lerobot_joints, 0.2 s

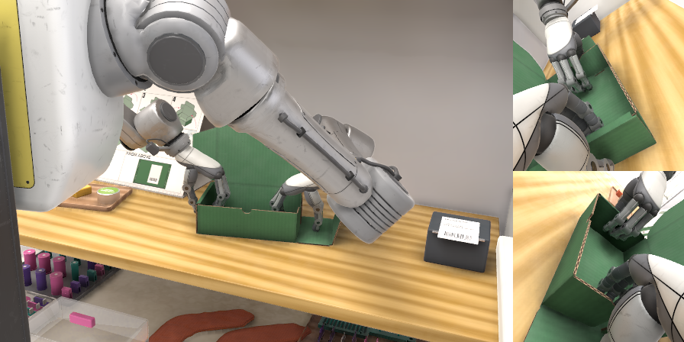R joints 25 43 -19 87 78 -71 -65, 632 -333 19, 15 0 -99, 20 98 3, 69, tips 12 8 133, 25 93 135, 7 93 135, -11 95 131. L joints 82 18 -118 64 -18 19 105, 618 -118 40, 0 -2 -100, -14 99 -2, 22, tips 15 -31 134, 24 -69 134, 7 -69 135, -11 -70 131. Torso joints 830. Base. Camera -566 -444 540, 93 16 -31, 18 -98 3
{"right_j1.pos": 24.7, "right_j2.pos": 42.6, "right_j3.pos": -19.5, "right_j4.pos": 86.6, "right_j5.pos": 78.2, "right_j6.pos": -71.4, "right_j7.pos": -65.3, "right_grip.pos": 67, "right_thumb_x.pos": 11.6, "right_thumb_y.pos": 7.6, "right_thumb_z.pos": 133.4, "right_index_x.pos": 25.0, "right_index_y.pos": 92.8, "right_index_z.pos": 135.2, "right_middle_x.pos": 6.7, "right_middle_y.pos": 93.2, "right_middle_z.pos": 135.2, "right_ring_x.pos": -11.1, "right_ring_y.pos": 94.7, "right_ring_z.pos": 131.4, "left_j1.pos": 82.1, "left_j2.pos": 18.5, "left_j3.pos": -118.2, "left_j4.pos": 64.0, "left_j5.pos": -17.9, "left_j6.pos": 18.7, "left_j7.pos": 105.1, "left_grip.pos": 22, "left_thumb_x.pos": 15.3, "left_thumb_y.pos": -30.7, "left_thumb_z.pos": 133.7, "left_index_x.pos": 24.4, "left_index_y.pos": -69.4, "left_index_z.pos": 134.2, "left_middle_x.pos": 6.6, "left_middle_y.pos": -69.2, "left_middle_z.pos": 135.0, "left_ring_x.pos": -11.0, "left_ring_y.pos": -69.8, "left_ring_z.pos": 131.5, "t1.pos": 830.2, "forward.pos": 0.0, "left.pos": 0.0, "turn_left.pos": 0.0}

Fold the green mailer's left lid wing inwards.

{"right_j1.pos": 24.7, "right_j2.pos": 42.1, "right_j3.pos": -20.1, "right_j4.pos": 85.5, "right_j5.pos": 77.5, "right_j6.pos": -70.9, "right_j7.pos": -65.8, "right_grip.pos": 65, "right_thumb_x.pos": 11.6, "right_thumb_y.pos": 10.0, "right_thumb_z.pos": 133.6, "right_index_x.pos": 24.9, "right_index_y.pos": 93.1, "right_index_z.pos": 135.7, "right_middle_x.pos": 6.7, "right_middle_y.pos": 93.6, "right_middle_z.pos": 135.2, "right_ring_x.pos": -11.0, "right_ring_y.pos": 94.8, "right_ring_z.pos": 131.3, "left_j1.pos": 87.2, "left_j2.pos": 16.4, "left_j3.pos": -124.7, "left_j4.pos": 66.4, "left_j5.pos": -15.4, "left_j6.pos": 13.0, "left_j7.pos": 115.9, "left_grip.pos": 41, "left_thumb_x.pos": 13.3, "left_thumb_y.pos": -19.7, "left_thumb_z.pos": 133.7, "left_index_x.pos": 24.4, "left_index_y.pos": -82.5, "left_index_z.pos": 135.2, "left_middle_x.pos": 6.6, "left_middle_y.pos": -81.2, "left_middle_z.pos": 135.0, "left_ring_x.pos": -11.0, "left_ring_y.pos": -81.8, "left_ring_z.pos": 131.5, "t1.pos": 829.3, "forward.pos": 0.0, "left.pos": -0.2, "turn_left.pos": 0.0}
